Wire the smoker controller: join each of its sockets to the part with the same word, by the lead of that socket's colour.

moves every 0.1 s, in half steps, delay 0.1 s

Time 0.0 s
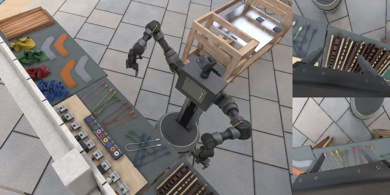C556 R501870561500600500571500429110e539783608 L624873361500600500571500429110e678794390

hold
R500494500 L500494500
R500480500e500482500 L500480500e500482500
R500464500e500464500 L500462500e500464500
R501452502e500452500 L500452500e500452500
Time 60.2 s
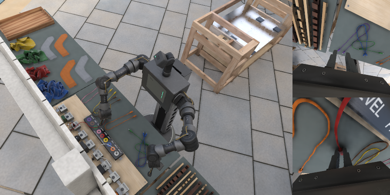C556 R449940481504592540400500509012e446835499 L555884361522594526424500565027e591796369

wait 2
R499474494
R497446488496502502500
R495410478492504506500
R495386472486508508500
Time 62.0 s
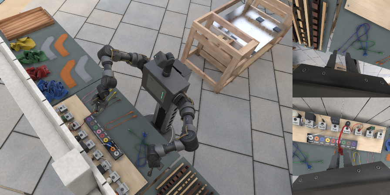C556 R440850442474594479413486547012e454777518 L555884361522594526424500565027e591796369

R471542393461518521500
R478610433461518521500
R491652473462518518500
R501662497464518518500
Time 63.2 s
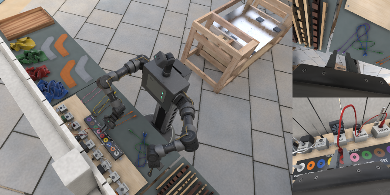C556 R444915430438557446434500575012e449828494 L555884361522594526424500565027e591796369

R501516502
R500506500
hold
hold
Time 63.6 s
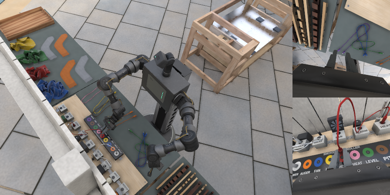C556 R444918431438557446434500575012e450832494 L555884361522594526424500565027e591796369

hold
R505508496498500501500
R508518492
R508524492e501528497
R503520497e496526506
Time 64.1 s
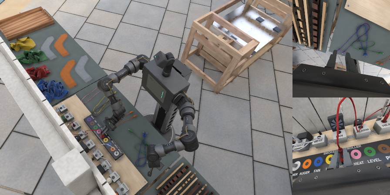C556 R445920430438556445434500575012e450834493 L555884361522594526424500565027e591796369

R498514501e493524514
R498512501e491518510
R501510502e496514506
R503510501
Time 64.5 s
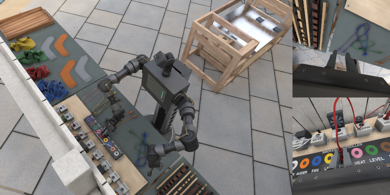C556 R445923429438556445434500575012e449839495 L555884361522594526424500565027e591796369

R500510500
R500508500
R500508500
hold
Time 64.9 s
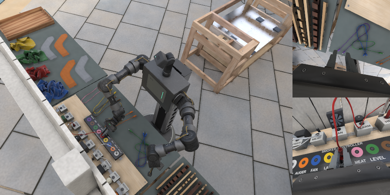C556 R445925429438556445434500575012e449840495 L555884361522594526424500565027e591796369

hold
hold
hold
R500510500
R500518500501500497500
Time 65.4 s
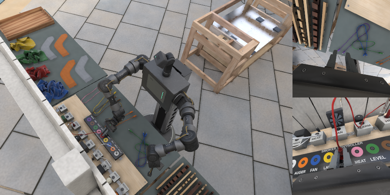C556 R445925429438556445434500575012e449840495 L555884361522594526424500565027e591796369

R500526500503500497500
R500530500e498518505
R500532500505500496500e492526512
R500528500e494522511
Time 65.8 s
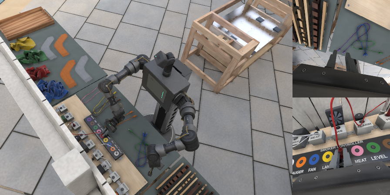C556 R445927429437555445434500575013e449842495 L555884362522594526424500565027e591796369

Re496516506
hold
R500518500
R500506500503498497500
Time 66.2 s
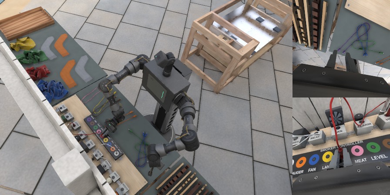C556 R445927429437555445434500575012e448844497 L555884362522594526424500565027e591796369

R500502500
R500500500
R500498500500500500500
hold
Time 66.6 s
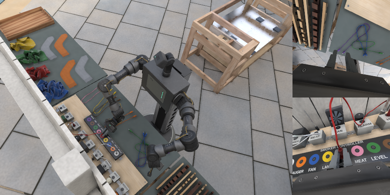C556 R445927429438556445434500575012e448844497 L555884361522594526424500565027e591796369

hold
hold
hold
R500496500
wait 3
R500496500500500500515
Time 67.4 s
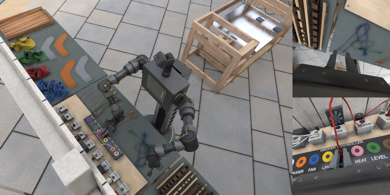C556 R445927429438556445434500575012e448844497 L555884361522594526424500565027e591796369

hold
hold
hold
hold
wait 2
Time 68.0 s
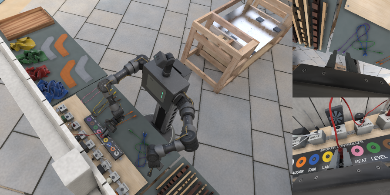C556 R445927429438557445434500575013e448844497 L555884361522594526424500565027e591796369

hold
R502500504500500500503
R512486512
R525466522
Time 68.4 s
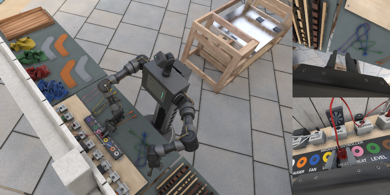C556 R445926429438556445434500575030e448844497 L555884361522594526424500565027e591796369

R533438525505492502500e494482502
R533414525513482505500e501426487
R520394522524468509500e497362499
R511394526534458509500e481346532
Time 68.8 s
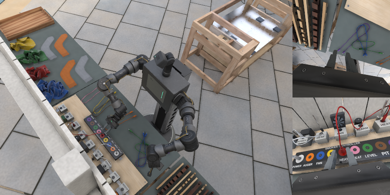C556 R450916434441557444430497571030e447839498 L555884361522594526424500565027e591796369

R505422559545460505500e474366557
R505456598554468499500
R506492626560480492500
R508512629562488487500
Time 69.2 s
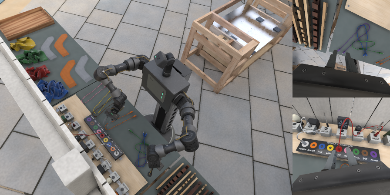C556 R452900444452571448415478548030e443813506 L555884361522594526424500565027e591796369

R510526631565496479500
R512530630565504470500
R514530629563514464500e482488540
R515528626557520460500e483502538
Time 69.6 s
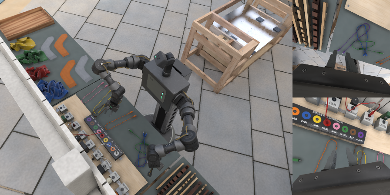C556 R454903469465591480410472533030e439807515 L555884361522594526424500565027e591796369

R517528626554524458500e478512544
R519526625551526456500
R519524625548530454500
R520524624546532454500
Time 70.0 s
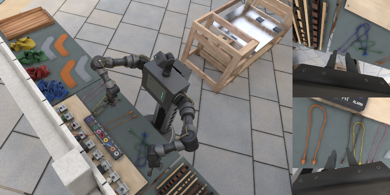C556 R457909494491598518409484539030e435808524 L555884361522594526424500565027e591796369

R520526624541534454500
R520528622538536457500
R518540618534538462500
R516552615530538468500
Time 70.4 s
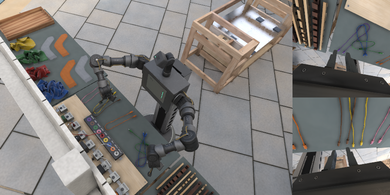C556 R460914518526587542417498556030e429818537 L555884361522594526424500565027e591796369

R513562586523530477500e487564545
R508566555517522484500e497558514
R506552524509512492500e498544496
R503532507
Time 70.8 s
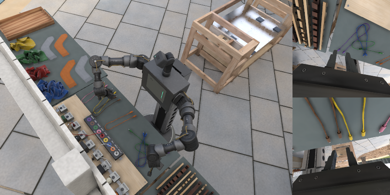C556 R463925536551572547431501573030e427831546 L554884362522594526424500565027e591796369

R500514500
hold
hold
hold
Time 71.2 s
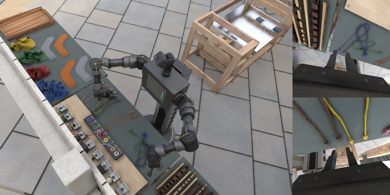C556 R463930536553571547433500574030e427834546 L555884361522594526424500565027e591796369

hold
hold
R502522499500500500497
R503544501
